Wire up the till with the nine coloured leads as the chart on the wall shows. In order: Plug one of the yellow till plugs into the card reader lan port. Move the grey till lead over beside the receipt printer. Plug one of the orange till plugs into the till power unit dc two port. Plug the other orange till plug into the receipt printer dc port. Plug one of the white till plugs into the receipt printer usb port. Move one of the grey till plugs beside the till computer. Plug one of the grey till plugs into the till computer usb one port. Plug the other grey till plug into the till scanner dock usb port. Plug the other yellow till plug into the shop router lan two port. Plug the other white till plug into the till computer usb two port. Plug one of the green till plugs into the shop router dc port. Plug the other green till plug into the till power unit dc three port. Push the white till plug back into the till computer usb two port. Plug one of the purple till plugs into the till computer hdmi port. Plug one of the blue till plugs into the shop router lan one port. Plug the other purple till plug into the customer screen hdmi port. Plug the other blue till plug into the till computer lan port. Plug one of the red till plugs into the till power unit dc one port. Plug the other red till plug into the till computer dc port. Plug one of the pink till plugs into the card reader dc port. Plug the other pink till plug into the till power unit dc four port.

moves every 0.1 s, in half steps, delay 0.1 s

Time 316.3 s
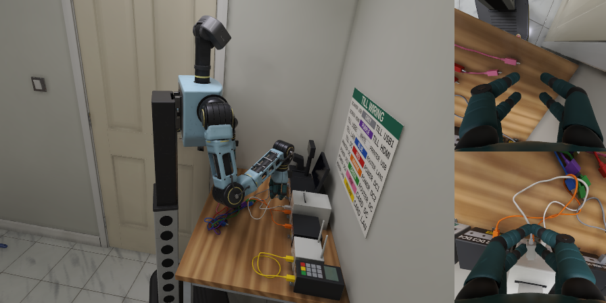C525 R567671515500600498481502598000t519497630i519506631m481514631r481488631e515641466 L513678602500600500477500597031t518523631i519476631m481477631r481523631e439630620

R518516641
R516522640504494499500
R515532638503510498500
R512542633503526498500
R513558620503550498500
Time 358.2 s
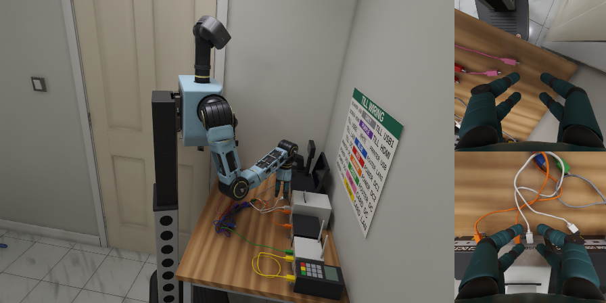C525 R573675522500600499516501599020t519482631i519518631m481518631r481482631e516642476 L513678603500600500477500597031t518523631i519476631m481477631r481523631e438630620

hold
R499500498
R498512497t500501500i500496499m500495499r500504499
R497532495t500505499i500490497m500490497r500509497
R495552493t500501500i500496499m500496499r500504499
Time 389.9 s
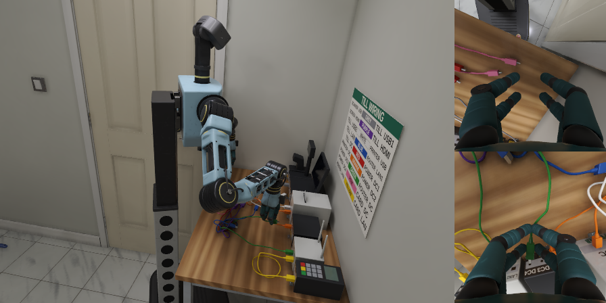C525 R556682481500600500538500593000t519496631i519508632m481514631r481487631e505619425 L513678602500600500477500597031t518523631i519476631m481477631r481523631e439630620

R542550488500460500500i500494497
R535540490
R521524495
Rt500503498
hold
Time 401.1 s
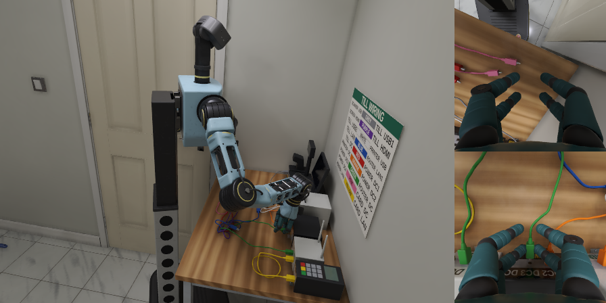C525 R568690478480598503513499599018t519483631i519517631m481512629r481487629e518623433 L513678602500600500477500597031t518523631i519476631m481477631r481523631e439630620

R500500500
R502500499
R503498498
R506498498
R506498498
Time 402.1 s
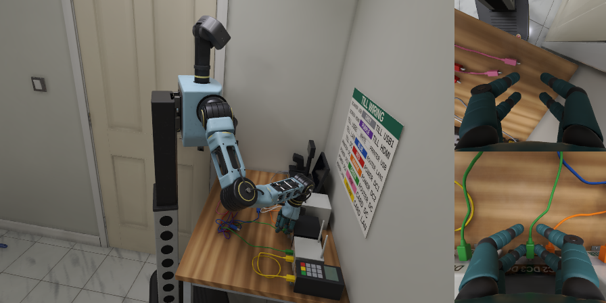C525 R570689478480598503513500599018t519483631i519517631m481512629r481487629e519623434 L512678602500600500477500597031t518523631i519476631m481477631r481523631e439630620

R504500499
hold
hold
R506500498
R509500499
R510498498
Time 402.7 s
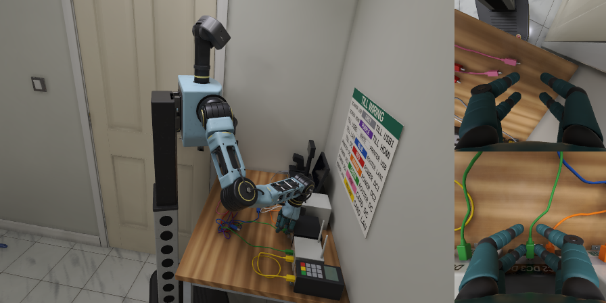C525 R570690478480598503513500599018t519483631i519517631m481512629r481487629e519623434 L512678602500600500477500597031t518523631i519476631m481477631r481523631e439630620

R513498498
R513500498
R513500498
R510500498
R510498498
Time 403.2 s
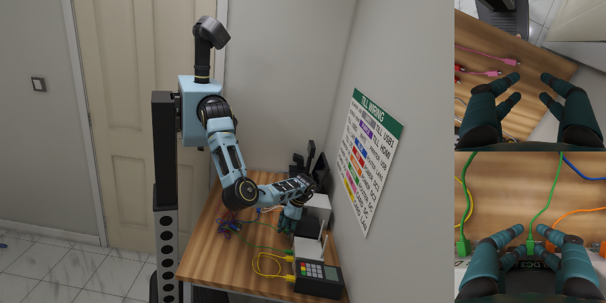C525 R572690478479598503513500599018t519483631i519517631m481512629r481487629e520624434 L513678602500600500477500597031t518523631i519476631m481477631r481523631e439630620

R510500498
hold
hold
hold
R504500499500504500500m500492497r500508497
R500500500500506500500m500501500r500501500
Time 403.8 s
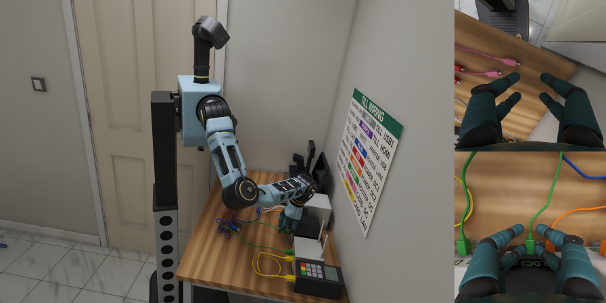C525 R572689478480598503513500599018t519483631i519517631m481512629r481487629e521624435 L512678602500600500477500597031t518523631i519476631m481477631r481523631e439630620

Rt500501500m500499500
R497500499m500499500r500501500
R493502500
R488504501498502497500
R483508500494502477500m500497499
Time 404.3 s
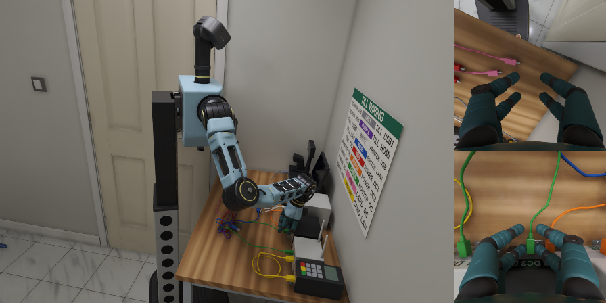C525 R572690478480598503516500599017t519484631i519517631m481514630r481486630e520624434 L513678602500600500477500597031t518523631i519476631m481477631r481523631e439630620

R480508502493500459500r500502499
R482504503495500462500m500496499
Rm500496498r500502499
R494498502500500490500m500495498
Rr500503499
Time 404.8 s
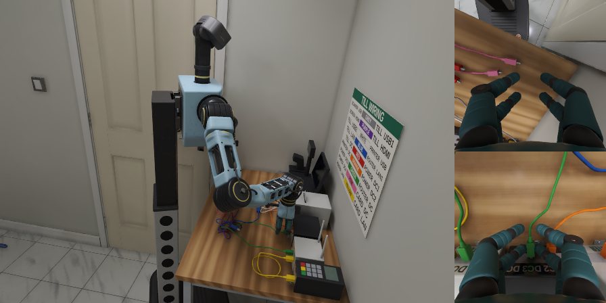C525 R570691478499600500516500599017t519484631i519517631m481514630r481486629e513621429 L513678602500600500477500597031t518523631i519476631m481477631r481523631e439630620

Rm500495498
Rr500503498
Rt500504500i500494499m500503501r500497501
Ri500494500m500504502r500496502
Rt500504500
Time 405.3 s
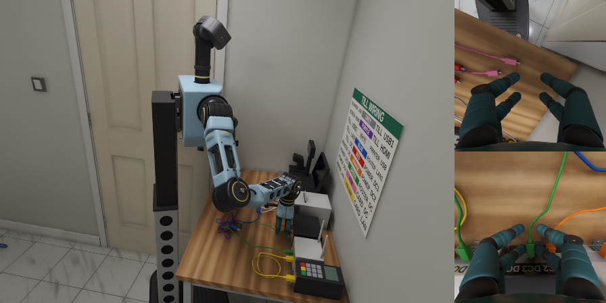C525 R570691478500600500516500599012t519486631i519514631m481515630r481485630e513621429 L513678602500600500477500597031t518523631i519476631m481477631r481523631e439630620

Rt500504500i500495500
Rt500504500i500495500
Rt500505500i500495500r500499500
Rt500505500i500495500
Rt500505500i500495500
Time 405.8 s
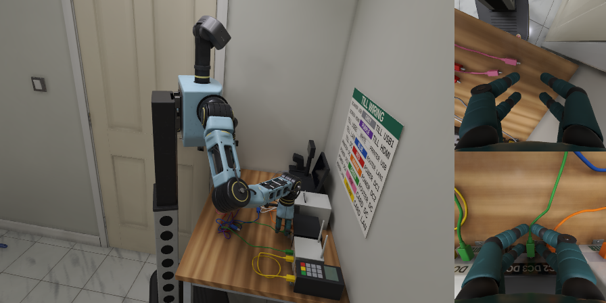C525 R570691478500600500516500599000t519493631i519507631m481516631r481482631e513621429 L513678602500600500477500597031t518523631i519476631m481477631r481523631e439630620

Rt500505500i500494500
Rt500506500i500493499
Rt500506497i500490495m500493498r500508498
Rt500518490i500472483m500475489r500526489
Rt500527481i500460468m500462476r500538476
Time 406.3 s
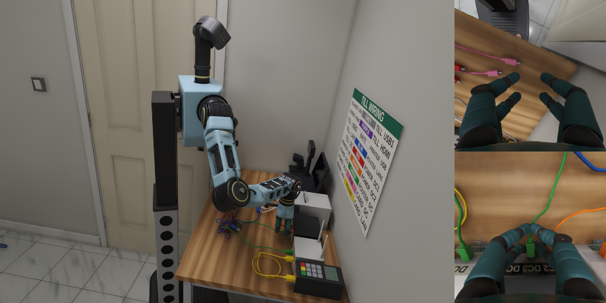C525 R570691478500600500516500599000t519495632i519506633m481514630r481486630e513621429 L513678602500600500477500597031t518523631i519476631m481477631r481523631e439630620

Rt500530479i500457463m500461472r500538473
hold
Rt499528480
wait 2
R502498499
R506498498
R509498499
R513500498
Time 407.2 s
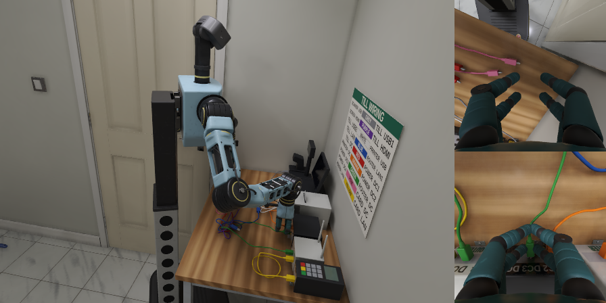C525 R570691478500600500516500599000t519497631i519506632m481511630r481488630e513621429 L512678602500600500477500597031t518523631i519476631m481477631r481523631e439630620

R517500496
R519500496
R522500497
R524500496
R524500496
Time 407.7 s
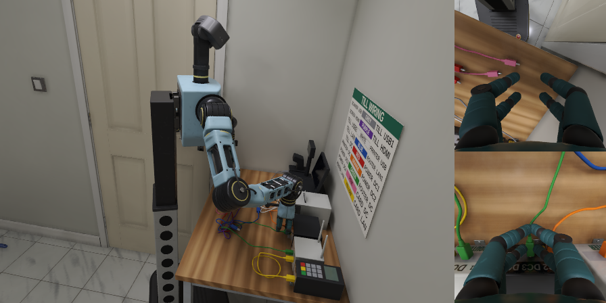C525 R571691478500600500516500599000t519497630i519506632m481511630r481488630e514622430 L512678602501600500477500597031t518523631i519476631m481477631r481523631e439630620

hold
hold
hold
hold
R508502497t500527481m500463473e495504503 L507502495500488500500t500494500i500505500m500505500r500495500
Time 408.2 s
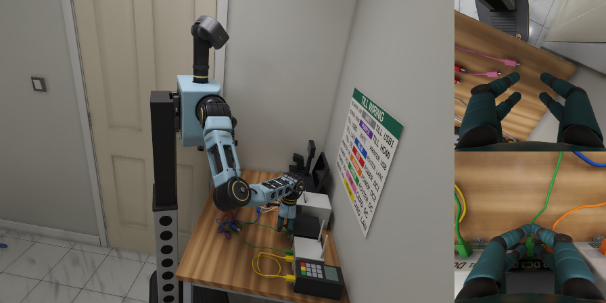C525 R571690478500600500516500599000t519497630i519506632m481511630r481488630e514622430 L512678603501600500477500597031t518523631i519476631m481477631r481523631e439630620

R501502497t500519487i500467475m500471482r500529482 L507504493500476500500
R499502498t500501497i500491492m500489495r500511495 L508508490500462500500t500496500i500505500m500505500r500495500
R499498498t500488500i500509498m500504501r500496501 L506510488500454500500t500497499i500504499m500504499r500496499
R493476500500498500500t500486501i500512499m500506501r500494501 L505510489500454500500t500500499i500502500m500501500r500498500
R479454505500494500500i500512500m500506501r500494501 L502506492500460500500
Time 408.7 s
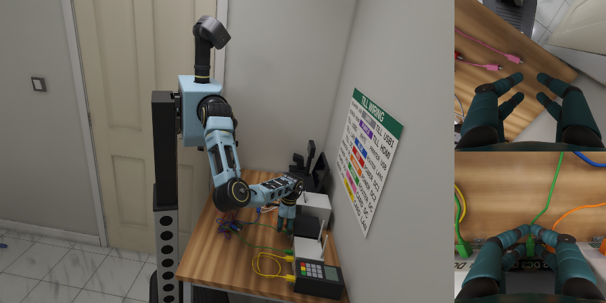C525 R571690478500600500516500599008t519487630i519511630m481515631r481485630e513622430 L513679601501600500454500589018t518517631i519482631m481483631r481517631e438632614

R442440518500482500500t500495501i500507501r500496501 L499504496500474500500t500501500
R404442533500468500500m500501500r500499500
R373454544498456501500
R362468550498450501500
R377480544501454502500
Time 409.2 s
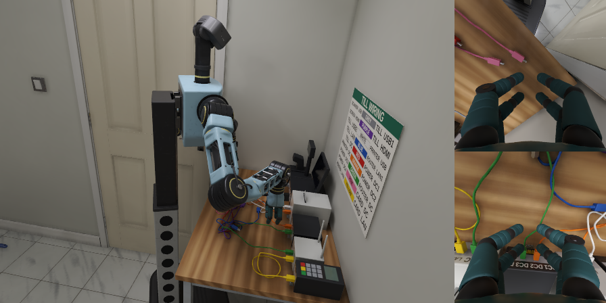C525 R553679484501600499494501600020t519482631i519518631m481518631r481482631e509615423 L513680600500600500444500583019t518518631i519483631m481482631r481517631e438633611

R401488537501462502500
R438494523501476502500 L500500500498500501500
hold
hold
hold
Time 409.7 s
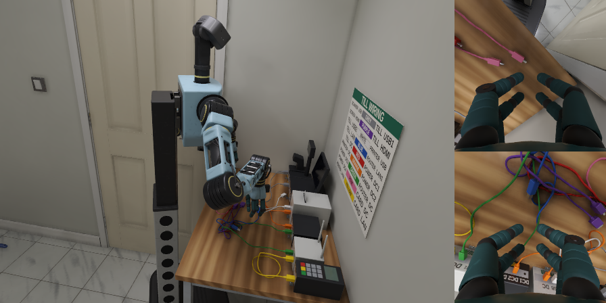C525 R541678489501600500477500597020t519482631i519518631m481518631r481482631e507613421 L513680600500600499444500583019t518518631i519483631m481482631r481517631e438633611

hold
B500500499
B498497491
B494493477
L498498497 B490489460
B486485447
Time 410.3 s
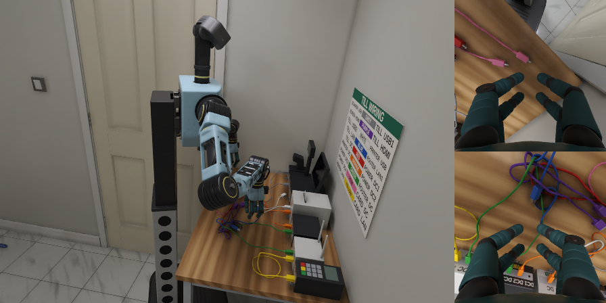C525 R537678482500600500483500599020t519482631i519518631m481518631r481482631e498613416 L517680595500600499449501586019t518518631i519483631m481482631r481517631e442633610

B483483437
B482481432
B482481431
B483483436
B486486445
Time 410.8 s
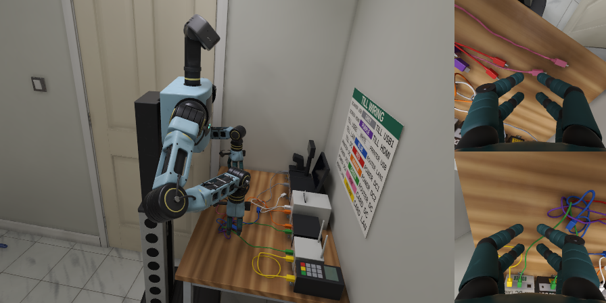C525 R515678455501600500508500600020t519482631i519518631m481518631r481482631e462613401 L522680569500600500472500596019t518518631i519483631m481482631r481517631e454634603

L501500504500500500500 B489489459
B493492475
B498497490
hold
hold
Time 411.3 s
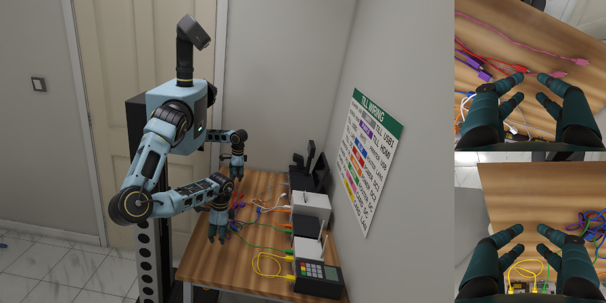C525 R506678447501600500516500599020t519482631i519518631m481518631r481482631e449613398 L523680560500600500480500598019t518518631i519483631m481482631r481517631e458634600

hold
hold
hold
L516496499500496500500
L541496496500492500500
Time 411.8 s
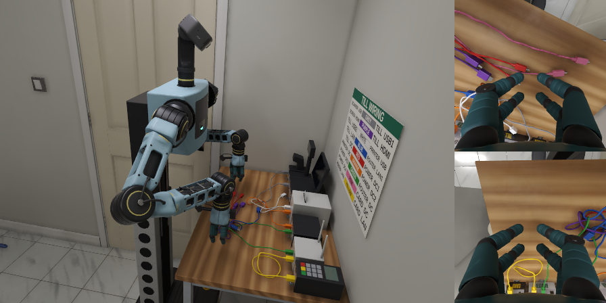C525 R506678447501600500516500599020t519482631i519518631m481518631r481482631e449613398 L524680561500600500479500598019t518518631i519483631m481482631r481517631e459634599

L578494490500488500500
L608492484502486499500
L629490479501484497500
L639488476501482497500
L641488475499480498500e629516440
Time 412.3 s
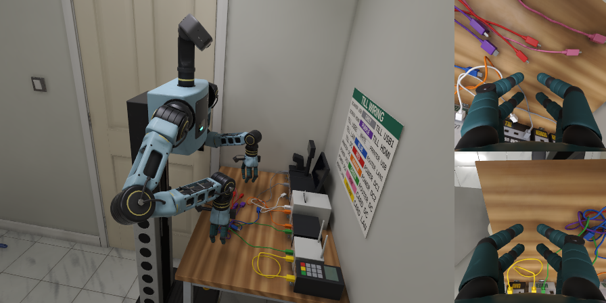C525 R506678447501600500516500599020t519482631i519518631m481518631r481482631e449613398 L545678557500600500470500595019t518518631i519483631m481482631r481517631e479641591

L641488475499480498500e628504438
L639494476499482498500e622492440
L629502479501484497500
L596520484501488497500
L558532489
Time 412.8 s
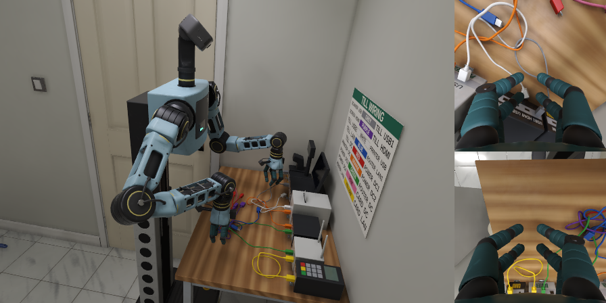C525 R506678447501600500516500599020t519482631i519518631m481518631r481482631e449613398 L572678552499600500458499591019t518518631i519483631m481482631r481517631e503640579

L527530496
hold
hold
hold
hold
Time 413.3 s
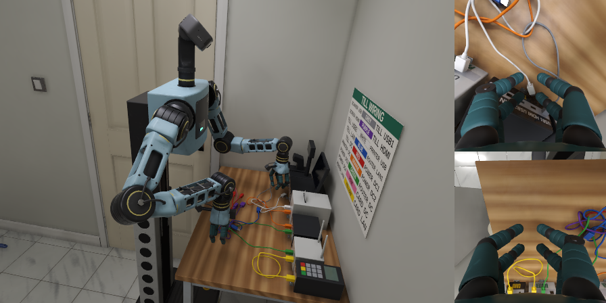C525 R506678447501600500516500599020t519482631i519518631m481518631r481482631e449613398 L576682552500600500457500590019t518518631i519483631m481482631r481517631e505639578

hold
hold
L501520502500502500500t500496500i500503500m500504500r500497500
L504542502500504500500t500494498i500511496m500511496r500489496
L506562501500506500500t500497500i500503500m500503500r500497500
L506568501499508498500t500493497i500512495m500512495r500488495
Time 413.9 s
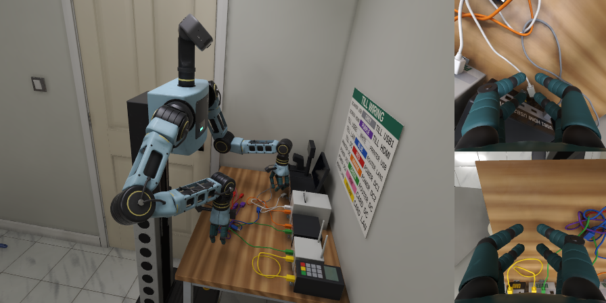C525 R506678447501600500516500599020t519482631i519518631m481518631r481482631e449613398 L577688552500600500458499591008t518513630i519489629m481489629r481511629e505639578

L503566501t500501502i500497502m500497502r500503502
L500556500t500496498i500508497m500508497r500492497
L498538501t500503502i500494503m500494503r500506503
Lm500495502
hold
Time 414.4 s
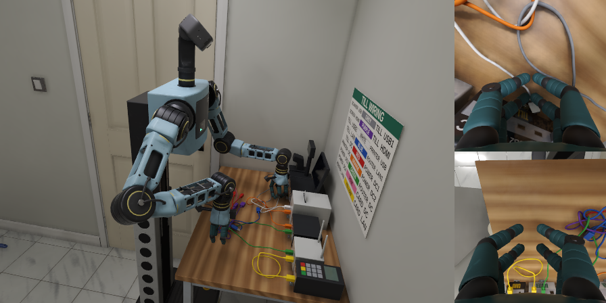C525 R506678447501600500516500599020t519482631i519518631m481518631r481482631e449613398 L577698552500600500461500592007t518513631i519489630m481489630r481511630e505639578

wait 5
L499498503
hold
hold
hold
Lt500495500i500505500m500505500r500495500
hold
Lt500495500i500506500m500505500r500494500
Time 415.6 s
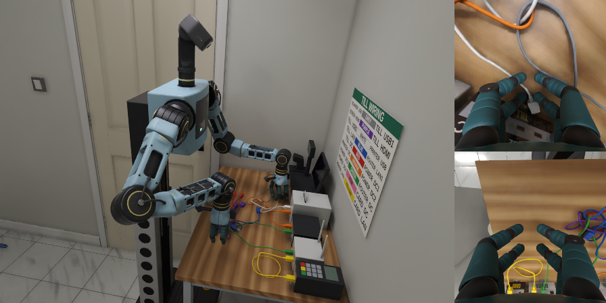C525 R506678447501600500516500599020t519482631i519518631m481518631r481482631e449613398 L578698552500600500461500592007t518511631i519488631m481488631r481512631e505639578

Lt500495500i500506500m500505500r500494500
Lt500495500i500506500m500505500r500499500
Lt500495500i500506500m500506500
Lt500494499i500507499m500502499r500500499
Lt500495497i500508496m500508496r500490496
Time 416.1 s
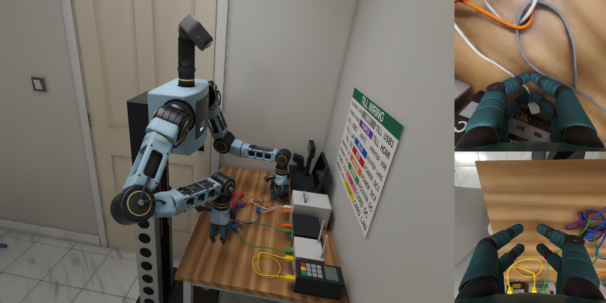C525 R506678447501600500516500599020t519482631i519518631m481518631r481482631e449613398 L577698552500600500461500592000t518506632i519493633m481492632r481510632e505639578

L498496501t500485492i500522487m500522488r500476488
L493474500500496500500t500476485i500535474m500534476r500463476
L488448504500492500500t500475484i500536473m500536474r500463474
L471432518500480500500t500480488i500531479m500531480r500468480
L455430536500468500500t500484491i500526484m500525485r500474485
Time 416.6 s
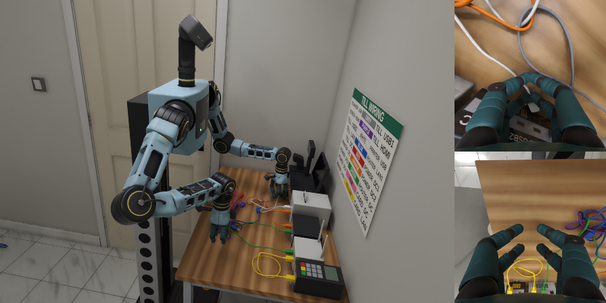C525 R506678447500600500516500599020t519482631i519518631m481518631r481482631e449613398 L576692552501600500457501590000t518504631i519495632m481493631r481507631e503640579

L439448559501454502500t500488494i500520489m500520490r500480490
L430470575501446502500t500492496i500514493m500514494r500486494
L424496584501442502500t500494497i500511495m500511495r500489495
L424512584501442502500m500511495e414510513
L431522577501448502500e420506507
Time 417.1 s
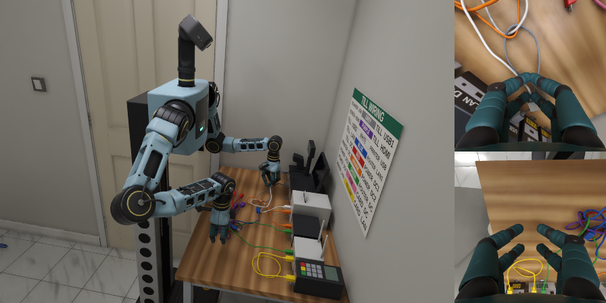C525 R506678447500600500516500599020t519482631i519518631m481518631r481482631e449613398 L563686566501600500428501569000t518505631i519494632m481493632r481508632e488642584

L441526563501458502500
L461520542501472502500
L479510522
hold
hold
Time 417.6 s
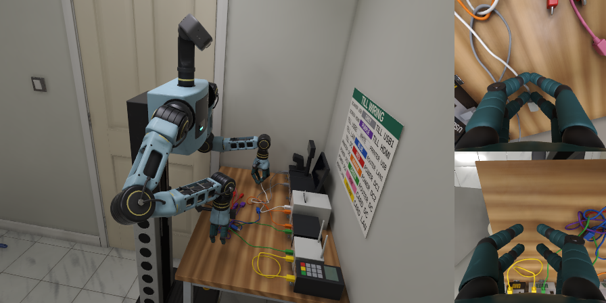C525 R506678447501600500516500599020t519482631i519518631m481518631r481482631e449613398 L555689575500600500416500554000t518505631i519494632m481493632r481508632e480643584

hold
Lr500488495
hold
hold
hold
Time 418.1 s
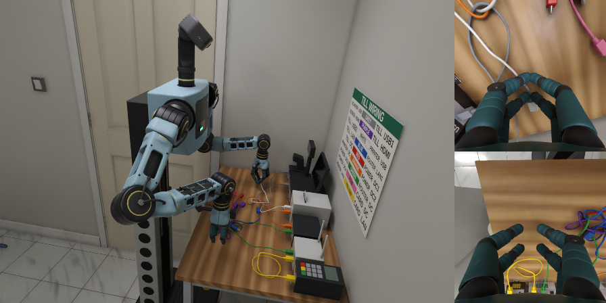C525 R506678447501600500516500599020t519482631i519518631m481518631r481482631e449613398 L555690575500600500416500554000t518505631i519494632m481493632r481508632e480643584

L498500501
hold
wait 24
L497518502500498500500
L497536502500494500500
L498548504499492498500
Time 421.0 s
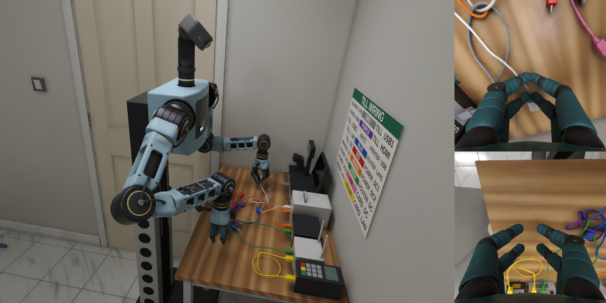C525 R506678447501600500516500599020t519482631i519518631m481518631r481482631e449613398 L555691575500600500415500553000t518505631i519494632m481493632r481508632e480643584

L498546504499492498500
L498532504
L497516502
hold
hold
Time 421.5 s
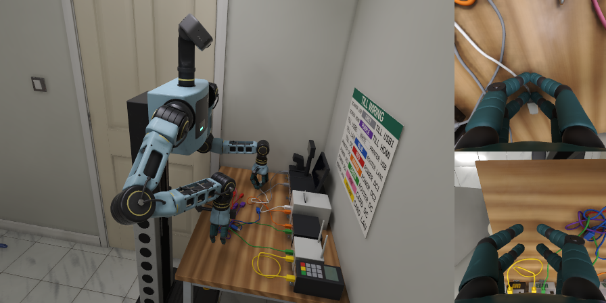C525 R506678447501600500516500599020t519482631i519518631m481518631r481482631e449613398 L555698575500600500413500550000t518505631i519494632m481492632r481508632e479643583

hold
Lt500495498i500509496m500509496r500491496
Lt500504499i500498498m500499498r500500498
Lt500514500i500487499m500488499r500511499
Lt500517500i500483499m500485499r500515499
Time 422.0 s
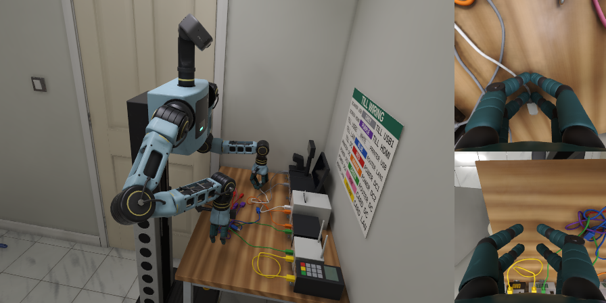C525 R506678447501600500516500599020t519482631i519518631m481518631r481482631e449613398 L555698575500600500413500550003t518510631i519491631m481489631r481510631e479643583

Li500486500m500486500r500514500
Lm500493500r500508500
Lr500503500
hold
hold
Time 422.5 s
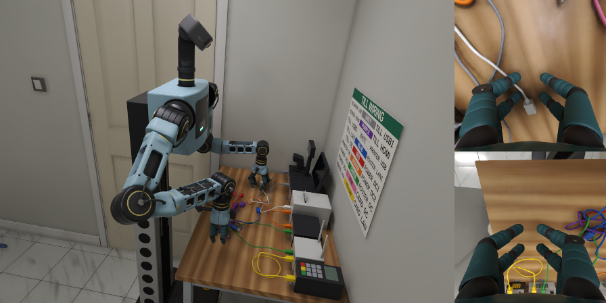C525 R506678447501600500516500599020t519482631i519518631m481518631r481482631e449613398 L555698575500600500413500550030t518523631i519477631m481477631r481523631e479643583

hold
L499488503500496500500
L502468506500492500500
L505452514500482500500
L509448523500468500500
L508458526500464500500
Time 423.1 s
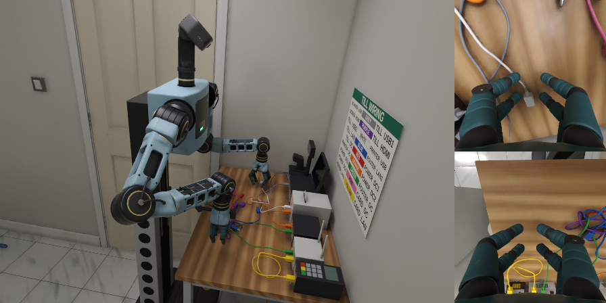C525 R506678447501600500516500599020t519482631i519518631m481518631r481482631e449613398 L556692577500600500409500542030t518523631i519477631m481477631r481523631e480643583

L505474518
hold
hold
hold
hold
L506516501500490500500
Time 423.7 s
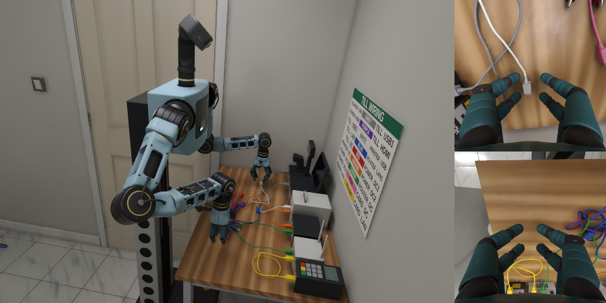C525 R506678447501600500516500599020t519482631i519518631m481518631r481482631e449613398 L557689579500600500405500532030t518523631i519477631m481477631r481523631e481643582

L513534501500482500500
L513548501500482500500
L508550502500488500500
L501536502
L498520501
